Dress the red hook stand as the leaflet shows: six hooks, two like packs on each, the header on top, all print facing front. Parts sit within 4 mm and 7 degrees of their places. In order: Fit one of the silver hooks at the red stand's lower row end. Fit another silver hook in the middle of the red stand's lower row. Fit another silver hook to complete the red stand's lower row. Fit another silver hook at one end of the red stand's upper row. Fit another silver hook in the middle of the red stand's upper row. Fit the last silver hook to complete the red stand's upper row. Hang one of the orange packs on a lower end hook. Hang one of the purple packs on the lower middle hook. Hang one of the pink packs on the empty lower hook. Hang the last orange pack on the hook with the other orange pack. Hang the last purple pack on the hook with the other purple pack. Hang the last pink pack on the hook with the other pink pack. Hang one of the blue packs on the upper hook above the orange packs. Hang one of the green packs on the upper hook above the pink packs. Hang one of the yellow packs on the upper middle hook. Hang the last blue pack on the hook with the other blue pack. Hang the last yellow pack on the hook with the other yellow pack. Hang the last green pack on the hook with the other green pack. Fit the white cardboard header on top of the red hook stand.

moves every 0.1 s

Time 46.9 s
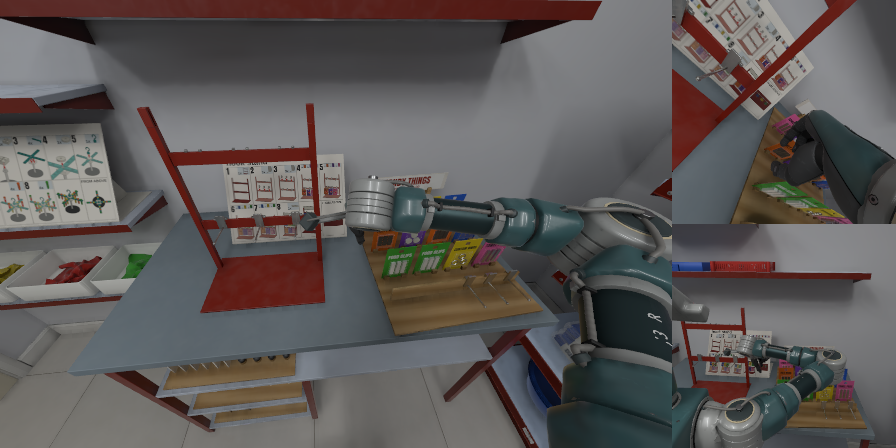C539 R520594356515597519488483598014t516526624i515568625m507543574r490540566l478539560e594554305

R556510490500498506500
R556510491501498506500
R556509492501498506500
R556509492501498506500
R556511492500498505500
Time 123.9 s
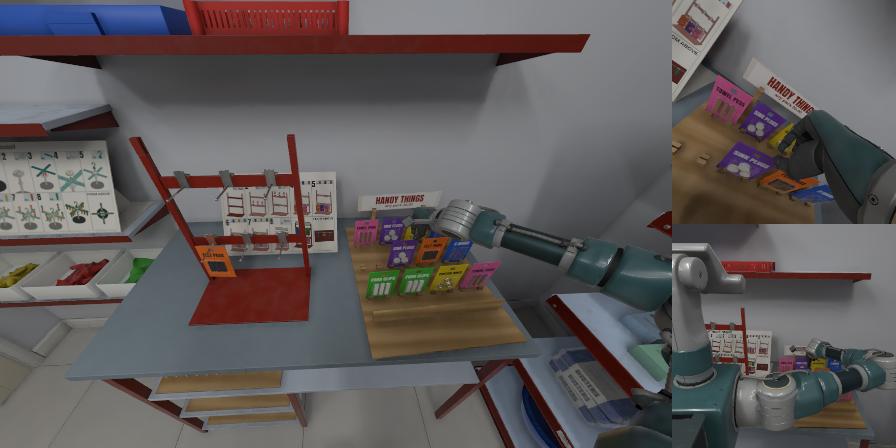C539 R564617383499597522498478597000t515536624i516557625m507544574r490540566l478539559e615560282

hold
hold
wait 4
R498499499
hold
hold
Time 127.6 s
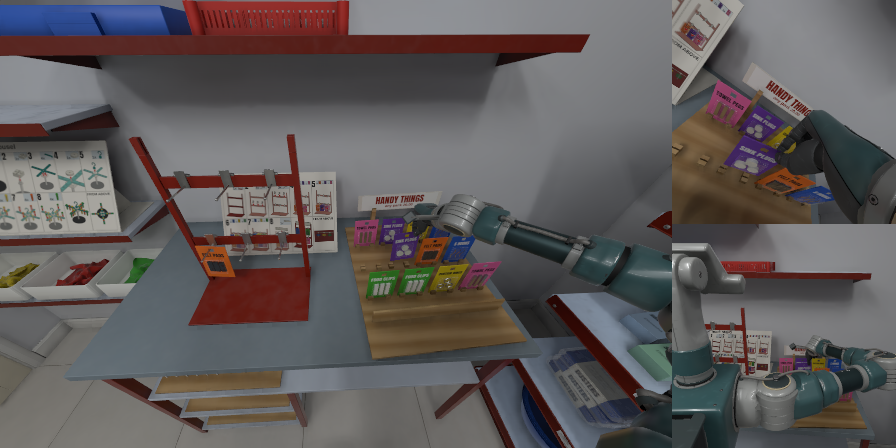C539 R563614382499597522497478597000t515541624i516553626m507544565r490541558l478541553e616560281

R495499497
R488498494
R475498488
R462497481
R452497477e492498514
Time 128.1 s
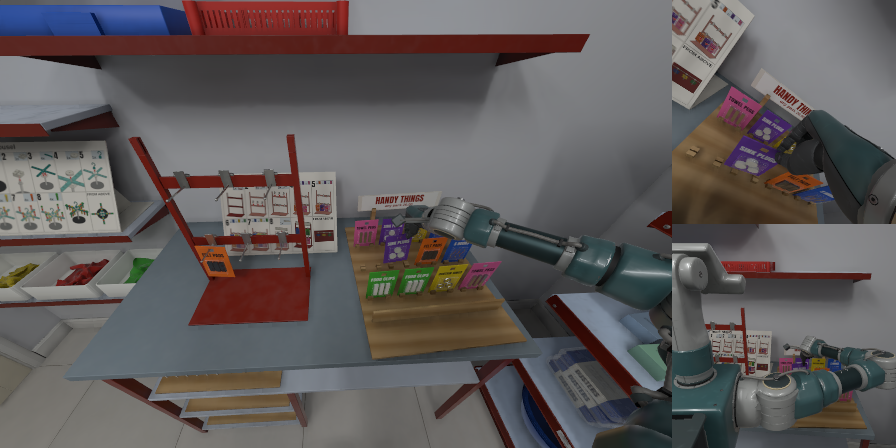C539 R554613378499597522497478597000t515541624i516553626m507545564r490542558l478542552e614560283

R449497476e488497518
R449497476e485498522
R449497475500501501500
R449497475
R448497474500501501500
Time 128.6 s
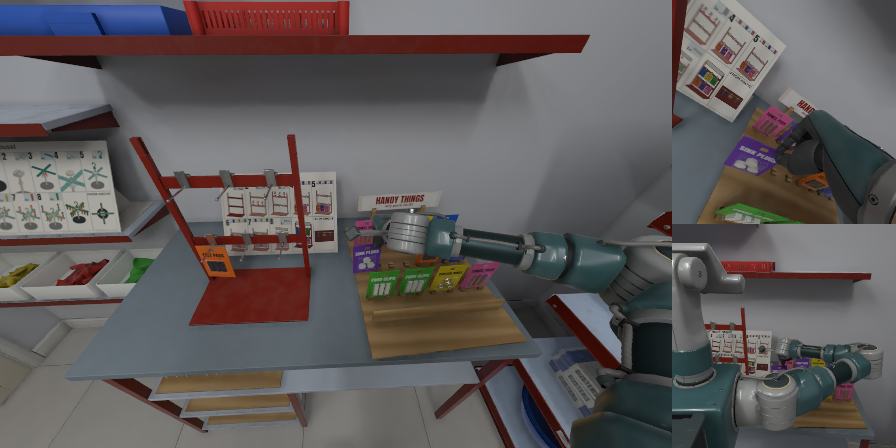C539 R528612366498597523498477597000t515541624i516553626m507545564r490542558l478542552e606560295

R448497475500501501500e470501529
R448498475501501501500e468499529
R449497476501501501500
R449498475501501501500
R448497476501501501500e454503527
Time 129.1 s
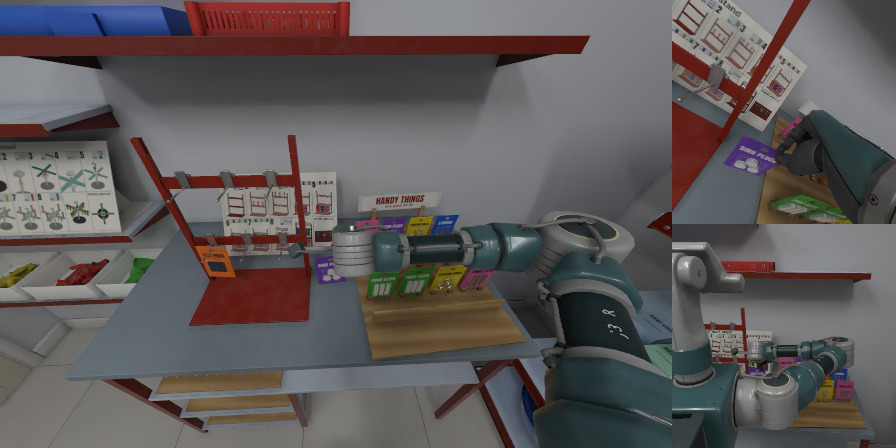C539 R502611353496597524501476597000t515541624i516553626m507545564r490542558l478542552e587562310

R448497476501501502500e452503524
R447497478e447503521
R447497480500501501500e445503518
R446498482e443504514
R446497484e444504510
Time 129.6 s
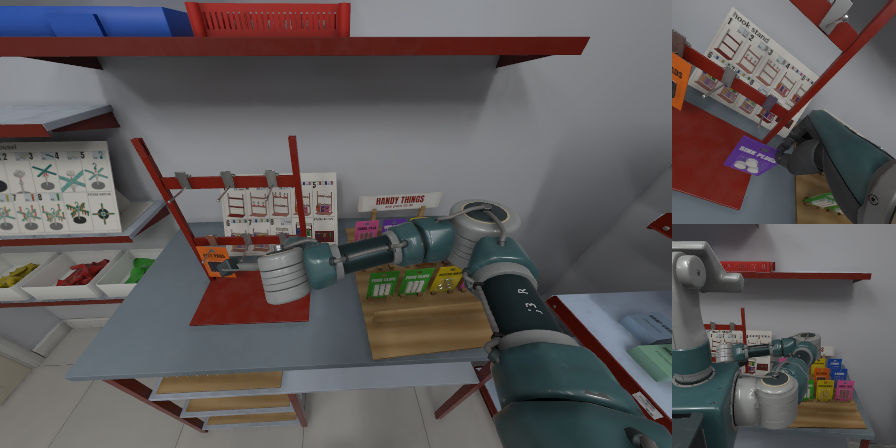C539 R475610342495597525503475597000t515541624i516553626m507545564r490542558l478542552e559564321

R445497488501500501500e445501506
R445499491e446501502
R450499500
R460500511
R475501518
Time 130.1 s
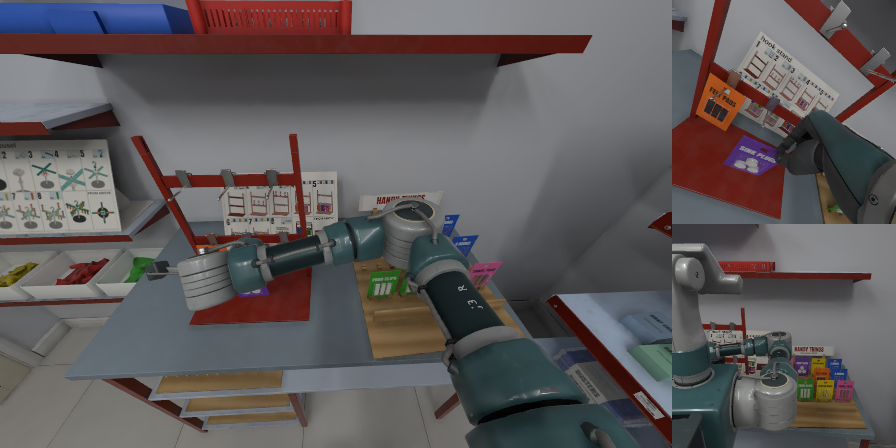C539 R449609341494596526503474597000t515541624i516553626m507545564r490542558l478542552e534564322

R489501518
R498501513
R501500506
hold
hold
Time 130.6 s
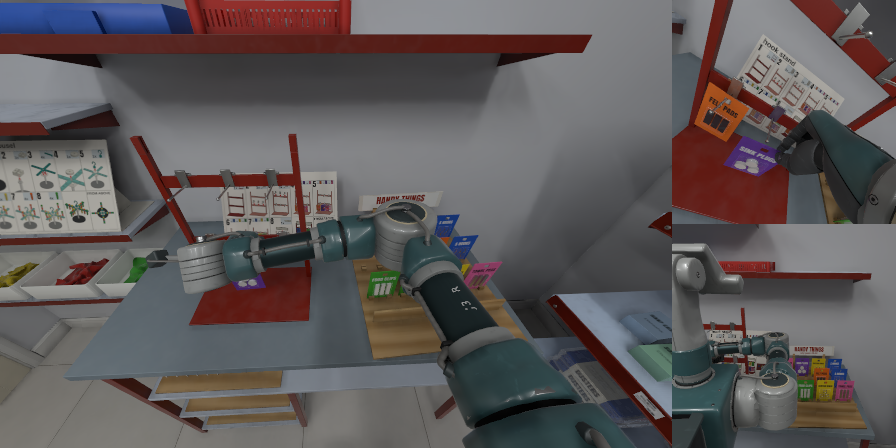C539 R446609347494596526503474597000t515541624i516553626m507545564r490542558l478542552e532564322

hold
hold
Rt502508498
hold
hold
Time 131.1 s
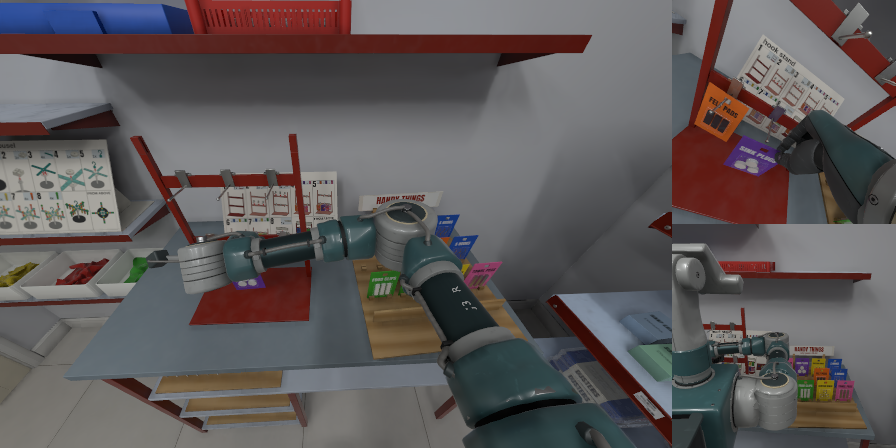C539 R446609347494596526503474597000t515541625i516553626m507545564r490542558l478542552e532564322

hold
R499499503500501501500
R499498508
R499498512e500498500
R499499514e500497500
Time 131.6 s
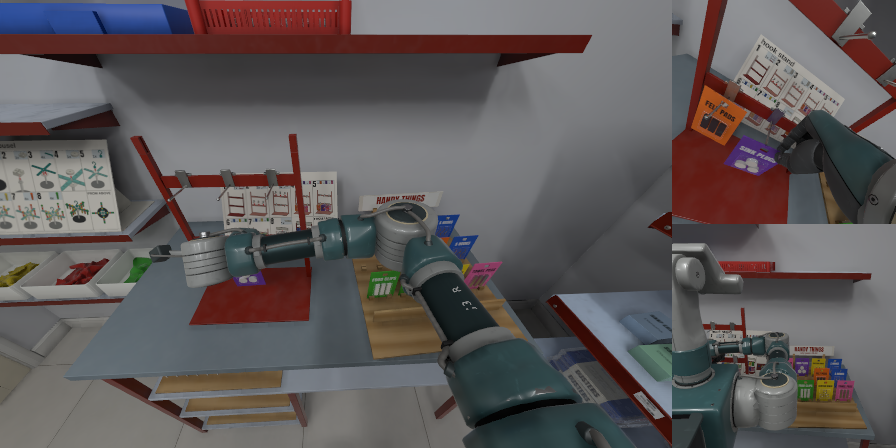C539 R446609350493596526504474597000t515541625i516553626m507545564r490542558l478542552e532564322

R499500516e500499500
R499502519e500501500
R499502521e499502500
R499501521e499501500
R498501516501500501500e499500500
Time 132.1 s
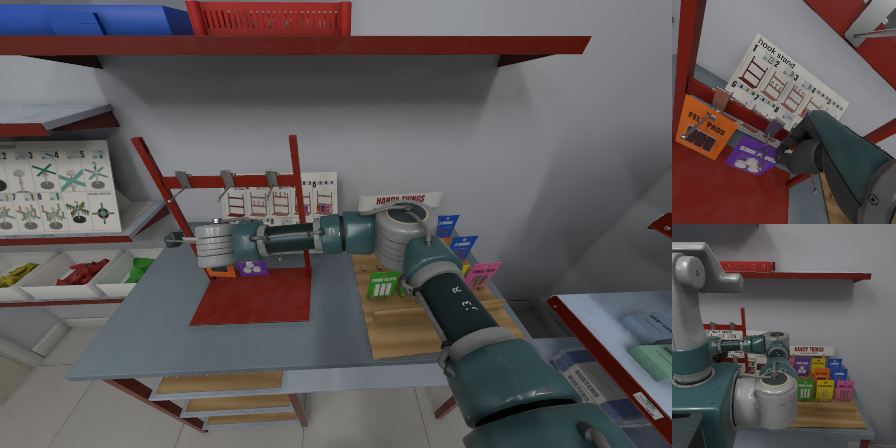C539 R446610361493596526504475597000t515541625i516554626m507545564r490542558l478542552e532564322

R499501511
R499501505
hold
hold
hold
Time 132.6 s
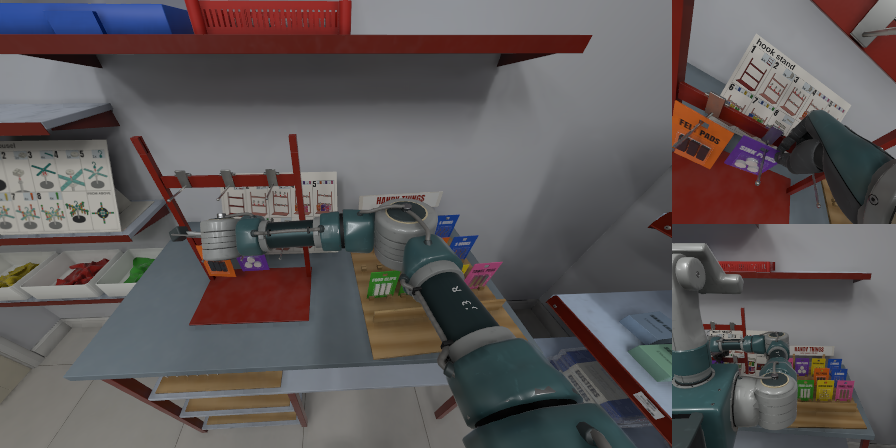C539 R445610364493596526504474596000t515541625i516554626m507545564r490542558l478542552e532564322

hold
hold
hold
hold
hold
R501500498499499499500
